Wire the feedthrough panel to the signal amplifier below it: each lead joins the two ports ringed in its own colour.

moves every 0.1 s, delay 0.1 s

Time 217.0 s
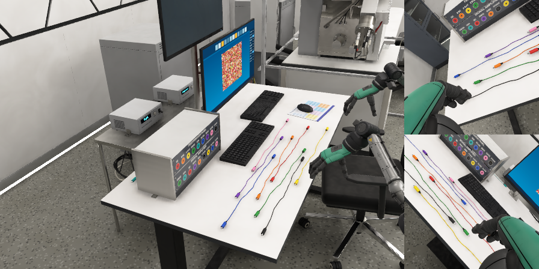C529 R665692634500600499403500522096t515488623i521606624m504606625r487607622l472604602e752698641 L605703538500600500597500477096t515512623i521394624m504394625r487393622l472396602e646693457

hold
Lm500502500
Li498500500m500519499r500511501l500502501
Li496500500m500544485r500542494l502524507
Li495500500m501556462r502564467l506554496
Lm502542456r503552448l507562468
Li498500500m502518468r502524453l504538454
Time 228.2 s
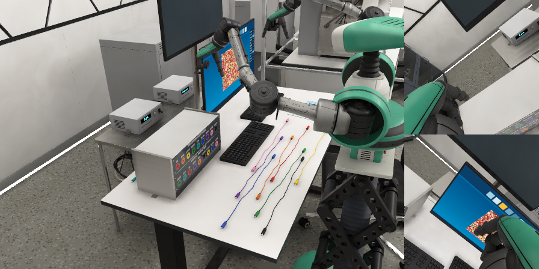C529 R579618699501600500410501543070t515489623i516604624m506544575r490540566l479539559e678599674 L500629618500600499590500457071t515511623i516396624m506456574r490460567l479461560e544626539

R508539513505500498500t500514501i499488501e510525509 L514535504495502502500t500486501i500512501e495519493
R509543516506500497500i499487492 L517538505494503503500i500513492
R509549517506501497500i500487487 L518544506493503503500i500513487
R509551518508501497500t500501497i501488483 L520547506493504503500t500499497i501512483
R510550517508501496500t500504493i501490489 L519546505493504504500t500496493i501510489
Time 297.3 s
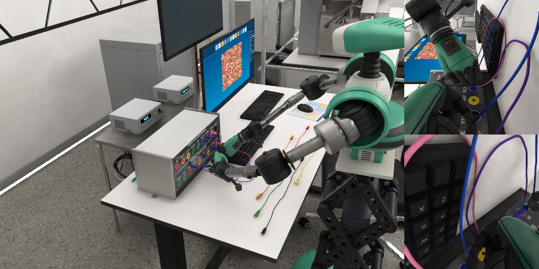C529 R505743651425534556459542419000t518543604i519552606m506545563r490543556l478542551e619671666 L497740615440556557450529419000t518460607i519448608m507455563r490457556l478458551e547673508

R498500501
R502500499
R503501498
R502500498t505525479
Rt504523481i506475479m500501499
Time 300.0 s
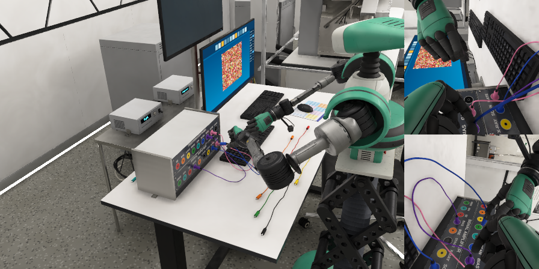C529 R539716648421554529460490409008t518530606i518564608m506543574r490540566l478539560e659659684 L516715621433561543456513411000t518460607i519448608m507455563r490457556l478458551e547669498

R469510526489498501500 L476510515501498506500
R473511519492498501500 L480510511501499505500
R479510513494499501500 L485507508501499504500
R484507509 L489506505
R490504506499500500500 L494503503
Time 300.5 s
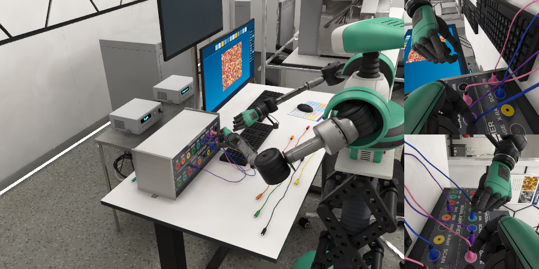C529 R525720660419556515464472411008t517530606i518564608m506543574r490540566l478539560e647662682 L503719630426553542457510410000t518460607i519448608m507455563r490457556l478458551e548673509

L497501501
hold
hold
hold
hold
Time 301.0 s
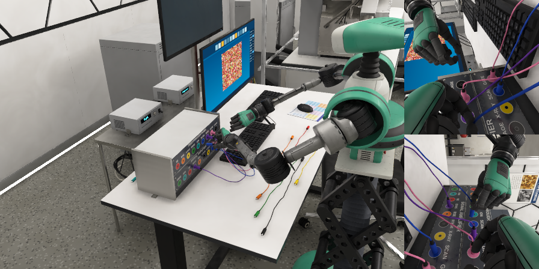C529 R522721661419557515464471412008t517530606i518564608m506543574r490540566l478539560e644663681 L502720631426553541457510410000t518460607i519448608m507455563r490457556l478458551e548674511

L499498502
L499497505
L498496507
L498496507
L498496506
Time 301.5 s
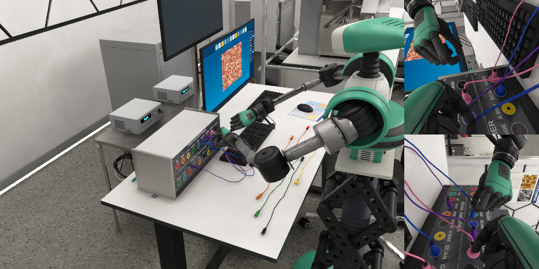C529 R522721661419557515464471412008t517530606i518564608m506543574r490540566l478539560e644663681 L501719632426553541457510410000t518460607i519448608m507455563r490457556l478458551e547673512

L498497505
L497498502
L495498499
L494499498
L494500497
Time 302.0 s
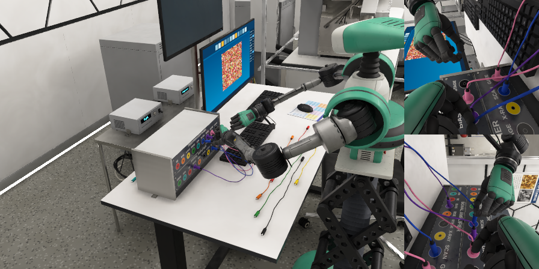C529 R522721662419557515464471412008t517530606i518564608m506543574r490540566l478539560e644663681 L500718634426553542457510410000t518460607i519448608m507455563r490457556l478458551e546671515

L495500497
L495500497
L496500499
hold
hold
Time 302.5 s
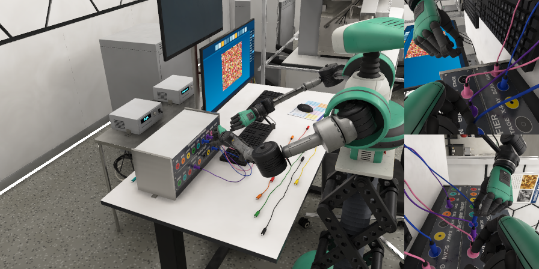C529 R522721661419556515464471412008t517530606i518564608m506543574r490540566l478539560e644663681 L498718633426553542457510410000t518460607i519448608m507455563r490457556l478458551e545670514

hold
hold
L498501501t502483489i504516489m500500501r500501501l501501501
L498503501t504474480i506523479
L497505502t505471475i507526475
L497505502r499499500
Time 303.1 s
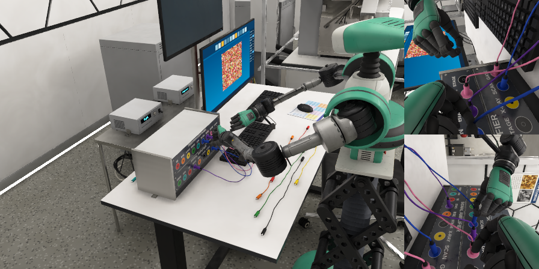C529 R522721661419556515464471412008t517530606i518564608m506543574r490540566l478539560e644663681 L497718633426553542457510410000t518460607i519449608m507455564r490458557l478459552e546670515

L495503502m500500499l500499499
L493501502r500499499
L491500503
L490500503r500500499
L489500503
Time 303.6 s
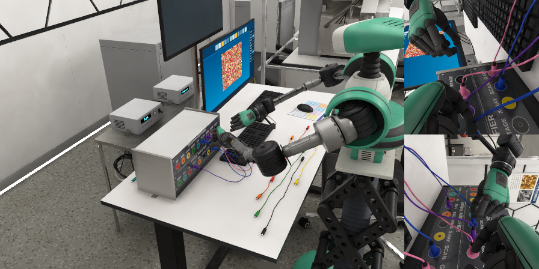C529 R522721661419556515464471412008t517530606i518564608m506543574r490540566l478539560e644663681 L497720634426553542457510410000t518458606i519449607m507455563r490457556l478458551e546670516

L487500503
L485500503t505473477i507526477
L485500503
L485500503
L483500503
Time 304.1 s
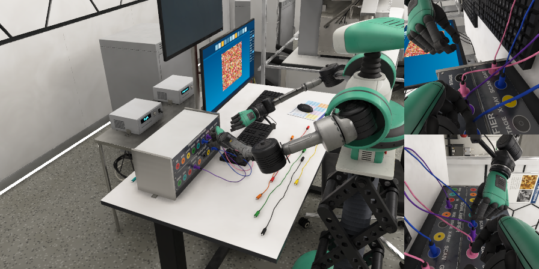C529 R523721661419556515464471411008t517530606i518564608m506543574r490540566l478539560e644663681 L495720634426553542456510411000t519458605i519448606m507455563r490457556l478458551e545669518

L481499504t504474478i506526478
L479499504t504474479
L496503502500500499500i506526479
Lt504474480i506527480
hold
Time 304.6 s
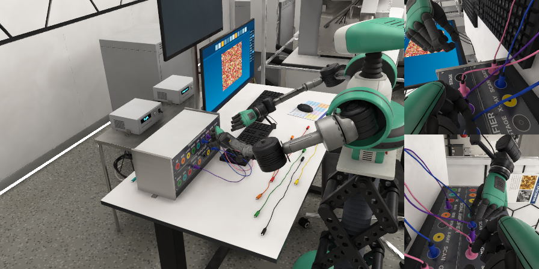C529 R523721661419556515464471411008t517530606i518564608m506543574r490540566l478539560e644663681 L495720634426553542456510411000t519458604i520448606m507455563r490457556l478458551e545668518

Lt504474478i506527478
hold
hold
L500501501
L505501499
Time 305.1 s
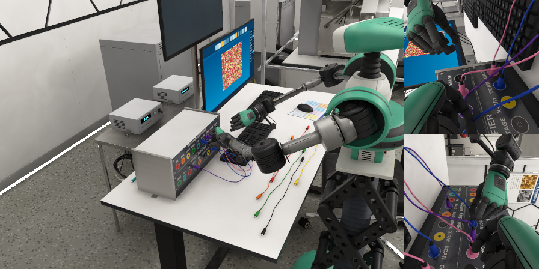C529 R522721661419556515464471411008t517530606i518564608m506543574r490540566l478539560e644663681 L496720635427553542456511411000t519457605i519448606m507455563r490457556l478458551e545668518

L505501499
hold
Lt505474476i507527476
hold
R502499500 Lt505474477
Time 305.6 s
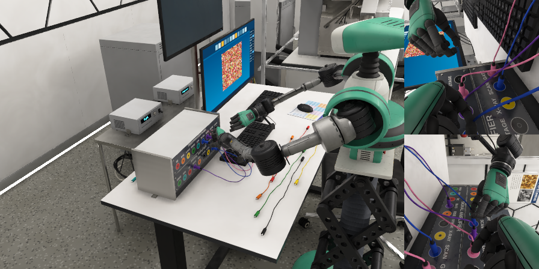C529 R522721662419557515464471412008t517530606i518564608m506543574r490540566l478539560e644663682 L496720634427553542456510411000t518457606i519447607m507455563r490457556l478458551e545670516

R508497499 L503501500t503481485i505520484m500500502r500501502l500501501
R517495498500501500500 Lt500497496i501504496m500501504r500501503l501501503
R527496500501505499500 L504500499t500510500i499491500m500501509r500502508l501503506
R534499504501510497500 L505500499t499513501i498488500m500501506r500501505l501502507
R535502508501513497500 L509498497t500513502i498488501
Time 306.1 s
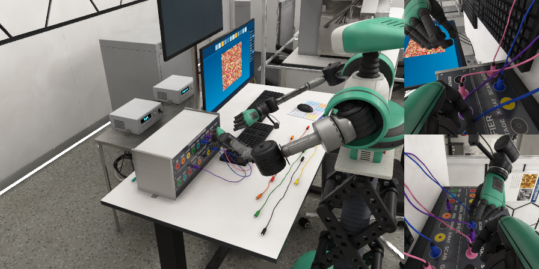C529 R528720661420557518461472412008t517530606i518564608m506543574r490540566l478539560e651662683 L497721634427553542456511411000t517460606i519446607m507456567r490458559l479460554e546670516

R533504510501515496500 L513497493500499501500t500506501i499494501m499500502r500500502
R530506510501516496500 L521497489499495500500i500499500m499500504r500500502l500500502
R528506510501516496500 L528498484498490499500t500498499i500502500r500500502l500500501
R527506511500517496500 L530498481498486498500r500500502
R526505512500517496500 L528500480498483498500i500501500
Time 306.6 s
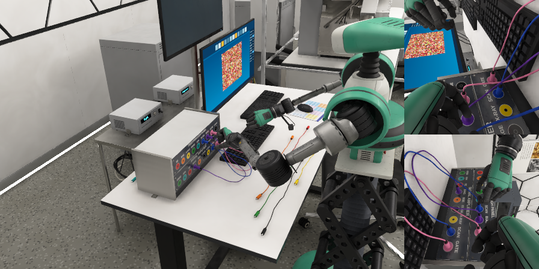C529 R545723667432562538437476426008t517530606i518564608m506543574r490540566l478539560e671667681 L506720629424555536463509408009t518471607i518435608m506457574r490459564l479461560e550678509

R525506512500517496500 L526502480498481498500r500501501
R523506511500517496500 L524504481498481498500
R522505511500517496500 L521506482499481497500
R522505510499516496500 L519508482499481497500
R522505510499516496500 L518508481499481497500
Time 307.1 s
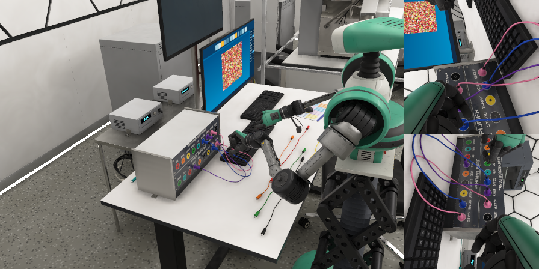C529 R559726674451567556416482449008t517530606i518564608m506543574r490540566l478539560e682673675 L518721617420559509494508400008t517469606i518436608m506457574r490460566l479461560e563692505

R522505510499517496500 L518508481498481498500
R522504510499517496500 L517508482499482498500e515512507
R522504510498517496500 L517508483499482497500
R522505511498517496500 L517508482499481497500
R522505511498517496500 L517507482499481497500
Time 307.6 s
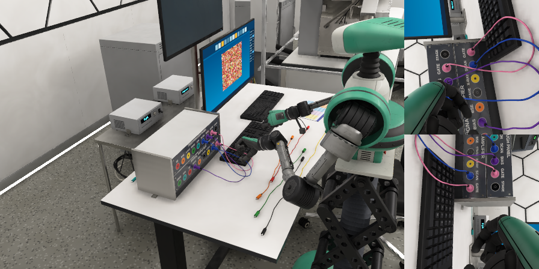C529 R572728679474572565404487476008t517530606i518564608m506543574r490540566l478539560e688675671 L527726606425563482528506404008t517469606i518436608m506457574r490460566l479461560e572700506

R523504511497516497500 L517507482500482497500
R523504511497516497500 L517507482500482497500
R524505511497517497500 L517507481500481497500
R524506511497517497500 L517507480500481497500
R525507512497517497500 L517507479501481497500
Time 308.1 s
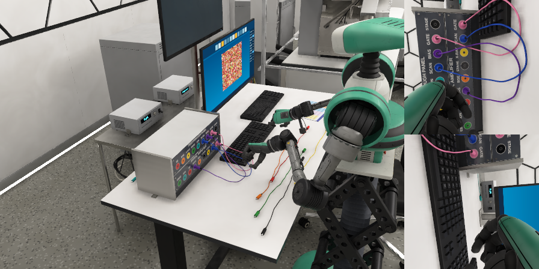C529 R585731685498576565401492507008t517530606i518564608m506543574r490540566l478539560e691676668 L536729595439568459558503419008t517469606i518436608m506457574r490460566l479461560e581705510

R525508513497516497500 L517508479501482497500
R525512513497516498500 L518511479501482497500
R525516512496516498500 L517515479501482497500e514504501
R521520511497514498500 L515521481501483498500e513504502
R516522508498511499500 L512525486501486498500
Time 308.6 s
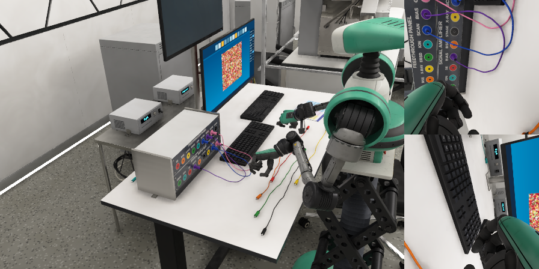C529 R599737691520580557407498536008t517530606i518564608m506543574r490540566l478539560e695678665 L545735583459572444582501442008t517469606i518436608m506457574r490460566l479461560e590708511

R509520505499507499500 L507524491500491499500
R504516502e498505497 L503518496
L501510499
R500503500
hold
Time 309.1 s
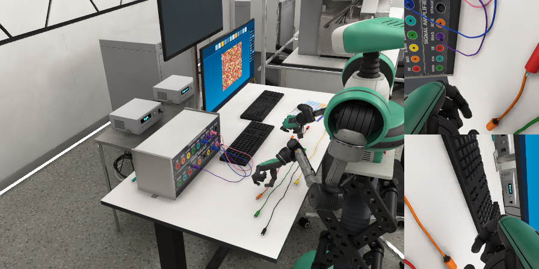C529 R604746694527581552411500546008t517530606i518564608m506543574r490540566l478539560e694681662 L549745579469573439589500454008t517469606i518436608m506457574r490460566l479461560e594709512

hold
R500506498500499500500 L500506500501504499500
R499512496 L500513501501509499500
R499517495500498500500 L501517500500512500500
R499518496500498501500 L501517500500513500500
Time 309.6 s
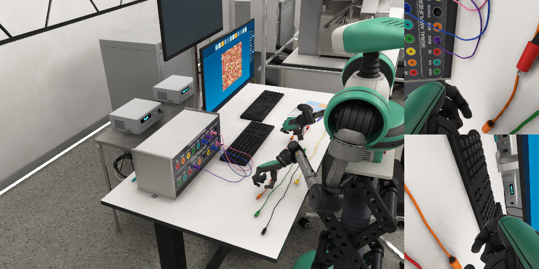C529 R604749693527581553411500545008t517530606i518564608m506543574r490540566l478539560e694683661 L549748579466573441586500449008t517469606i518436608m506457574r490460566l479461560e594709509

R500517497500498501500 L501516500501510500500
R500514498 L500514500501505500500
R500511499 L500511500
R500508500 L500507500
R500504500 L500503501
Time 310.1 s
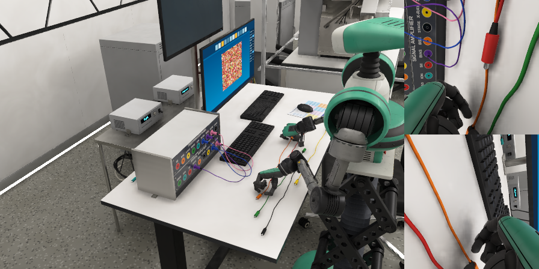C529 R603757691525581553410499543008t517530606i518564608m506543574r490540566l478539560e693686658 L549756579458573447578500438008t517469606i518436608m506457574r490460566l479461560e594709505

L500502500
hold
hold
R500501501t500504500i500495500 L502502500t500496500i500505500
R499501502 L503501501
Li501505500
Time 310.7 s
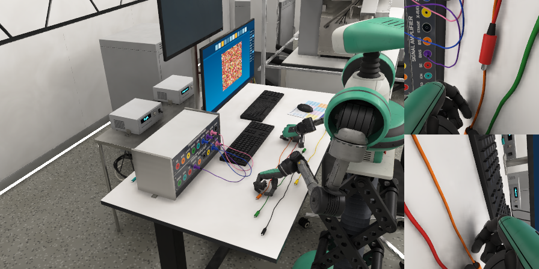C529 R603758691525581553410499543007t517531606i518563608m506543574r490540566l478539560e693687658 L549756579458574447578501438007t517469606i518436608m506457574r490460566l479461560e594709505

Rt500502500i500495500 Lt501498500i501505500
R501501500 Lt500498500i500505500
Rt500502500i500495500 Li500505500
Rt500502500i500496500 Lt500498500i501505500
Rt500502500i500496500 Lt500498500i501505500
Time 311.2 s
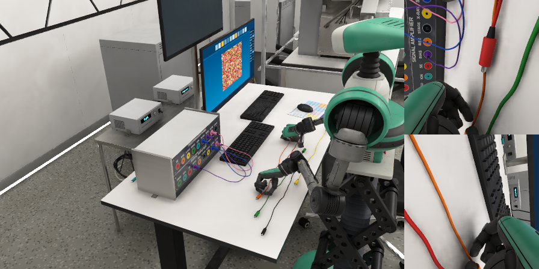C529 R603758692524581553410499543000t517536606i519557607m506543574r490540566l478539560e693687658 L549756580458574447578501438000t517464606i518442608m506457574r490460566l479461560e594709505

Rt500503500i500496500 Lt500498500i501505500
Ri500496500 Lt500497500i500505500
R501499500t500504500i500496500 L501500499t500497500i500505499
R501496500t500504500i500496500 L501497499t500496500i500505499
R500492500t501505500i501496499 L500492499t500496500i501505499
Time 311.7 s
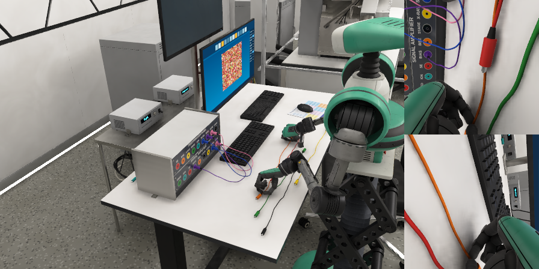C529 R603758692525581553410499543000t517538607i519553608m506543574r490540566l478539560e693686658 L549756580458574447578500438000t517461607i519447608m506457574r490460566l479461560e594709505

R500488500t500506499i501495498 L500487499t500495499i501505498
R500484500t501503498i501497498 L500484500t500498498i501503498
R500483500t501507495i501493495m500500498r500500498l501500498 L500484500t500494496i501506496m500500498r500500498l500500498
R500488500t502510493i502490493m500500497r500500497 L499488500t501491494i502509494m500500497r500500497l501500497
Rm500500497l501500497
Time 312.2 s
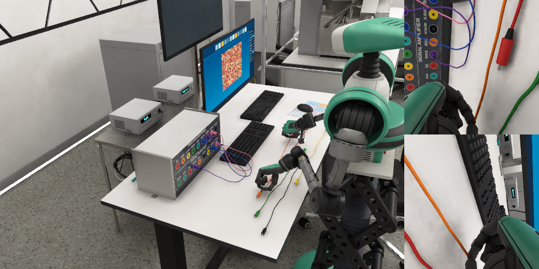C529 R603751692524581553410499543000t517540608i519552609m506544574r490540566l478539559e694684660 L550750580458574447578500438000t518461607i519448609m506457574r490460566l478461559e594709504

Rm500500497r500500497 Lm500500497r500500497l501499497
Rm500500497r500500497l501500498 Lm500500497r500500497
Rm500500497l501500498 Lm500500497l501500498
Rm500500497r500500497l500500498 Lm500500497r500500497l500500498
Rm500500497l500500498 Lm500500497l500500498
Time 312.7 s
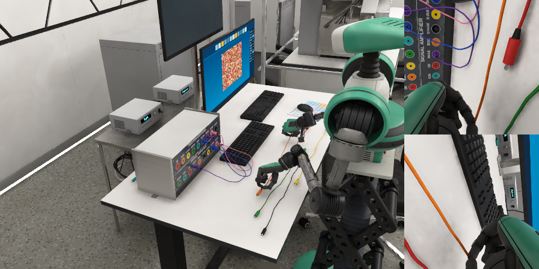C529 R603750692525581553410499543000t517540607i519552608m507544569r490540561l479539555e694683660 L549749580458574447578500438000t518460607i519448609m506457569r490460561l479460555e594709504

Rm500500497r500501497l500500498 Lm500500497r500499497l500500498
Rm500500497l500501498 Lm500500497l500499498
Rm500500497l500501498 Lm500500497
Rm500501498r499501498 Lm500499498r500499499
R495495498500499500500l500501499 L497496501501502499500l500499499e493498497
R488490495500498499500m500501499r499501499 L491490502502504499500m500499499r499499499
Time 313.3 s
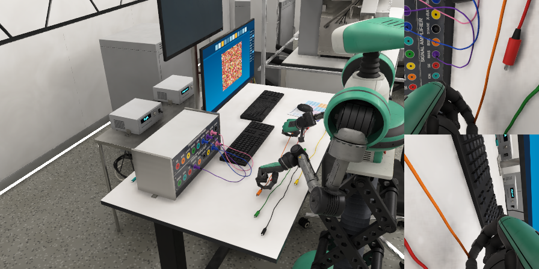C529 R603750692525581553410499543000t517540607i519552608m507544563r490541557l479540552e694683660 L549749580458574447578500438000t518460607i519448609m506456564r490459557l478459552e594709504

R480485490501495499500r500502499l500501499 L484486502505508498500m500499499r499499499
R474482484502492499500 L480485501507511497500
R468482476503489500500e483507503 L478485500507514496500r500499499
R465483470503487500500 L478486500507515497500
R464486466503484500500 L478487499507515497500
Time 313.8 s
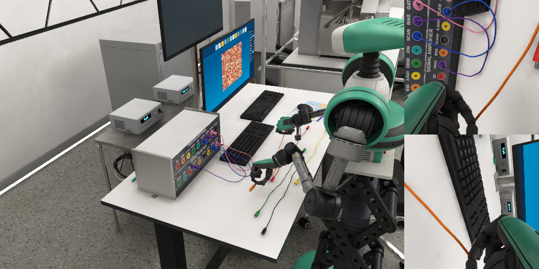C529 R592743685519579558405500532000t517540607i519552608m507545563r490543556l478542551e688686661 L542743581454579460567502426000t518460607i519448609m506455563r490458556l478458551e587705497

R464490463503483500500 L478490499506515497500r500499500
R466493462504483500500 L478492498506515497500
R467495461504483500500 L478493498505516498500
R468497461504482500500 L478494497504516499500
R470498461503482501500 L478495497504516500500
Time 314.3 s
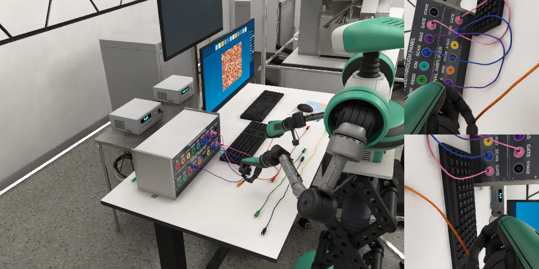C529 R573737667501575566400499503000t517540607i519552608m507545563r490543556l478542551e677693659 L530738582450585482545508411000t518460607i519448609m506455562r490457556l478458551e578696484

R472499461503482501500 L478497496504516500500
R473501461503482501500 L478498496504516500500
R472502462503481502500 L478499496504516502500
R472502462503481502500e480505497 L478500495503516503500
R472502463503482502500e478504497 L478500495503516503500
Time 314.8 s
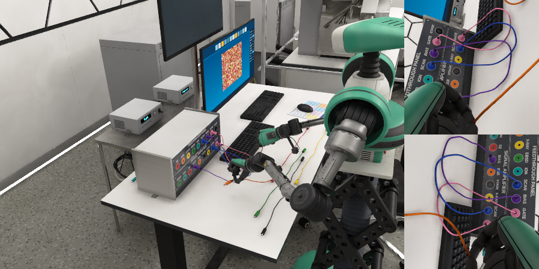C529 R556737646478570568404498471000t517540607i519552608m507545563r490543556l478542551e667698655 L518736581447584503517515403000t518460607i519448609m506455562r490457556l478458551e571685475

R470502463503482502500e476504496 L478500496503516504500
R468503464503482503500 L478501496504516505500
R466504466503482503500 L478502497504515506500
R465504469502483503500 L478501498505513506500
R464503474501484502500 L479501499505512507500
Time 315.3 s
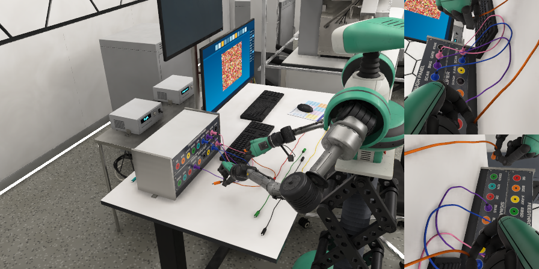C529 R539738627454564561419497442000t517540607i519552608m507545563r490543556l478542551e654701652 L507737580443579524488520403000t518460607i519448609m506455562r490457556l478458551e561672473

R462504478501485502500 L478501498505511507500
R458505482501485503500 L477502499505512508500
R454506486501485503500 L476503499505513508500
R453506493501486502500 L476505501506513508500
R456505500500488502500 L475506503507511508500
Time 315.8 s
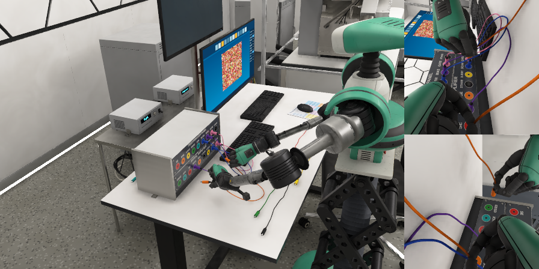C529 R517740615436559548438497422000t517540607i519552608m507545563r490543556l478542551e636698650 L494737580440567543464526410000t518460607i519448609m506455562r490457556l478458551e548657483

R462505506500491502500 L476506506506508507500
R470504510500494501500 L479506507504506505500
R478502510 L483504506502503503500
R486500508 L489503504
R494500504 L495501502
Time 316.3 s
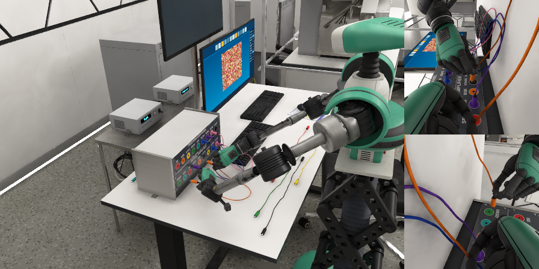C529 R498743617428557540450497414000t517540607i519552608m507545563r490543556l478542551e619689649 L482740584441557557449529419000t518460607i519448609m506455562r490457556l478458551e545662497

hold
hold
L500499500
hold
hold
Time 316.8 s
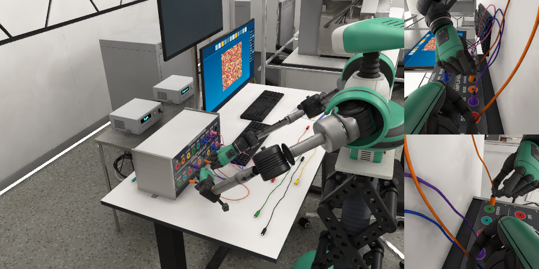C529 R497743618428557539450496414000t517540607i519552608m507545563r490543556l478542551e617687649 L481740584440556557450529419000t518460607i519448609m506455562r490457556l478458551e544663498

hold
L501499500
hold
L500499500
hold
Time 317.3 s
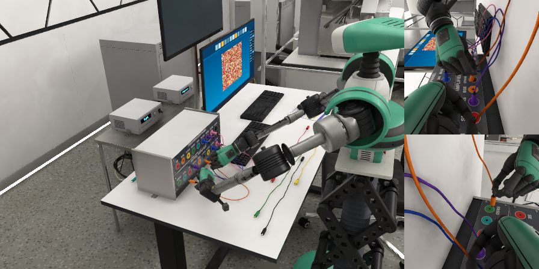C529 R497743618428557539450496414000t517540607i519552608m507545563r490543556l478542551e617687649 L481740584440556557450529419000t518460607i519448609m506455562r490457556l478458551e544663498

R499500499
R496501499
R494502498
R493503499
R493503499
